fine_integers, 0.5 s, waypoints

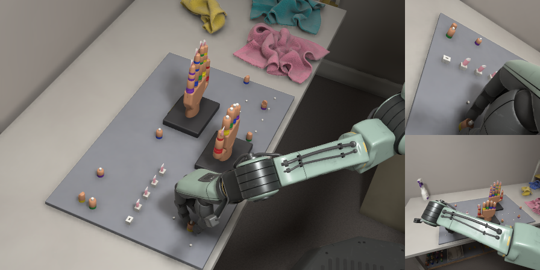R 560 207 33, 0 0 -100, 79 -61 0, 2, tips 19 41 148, 21 72 150, 8 53 89, -13 49 79. Base. Camera 523 1120 1154, 3 -73 -69, -98 -14 10
56035,20738,3333,28200,13795,-99,239,1946,4065,14831,2124,7160,14983,796,5268,8865,-1331,4862,7872,0,0,0

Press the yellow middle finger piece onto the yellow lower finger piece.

56093,20342,4933,28200,13796,-97,0,2040,5453,14381,2334,5817,14554,802,5263,8073,-1330,4862,7320,20,0,2
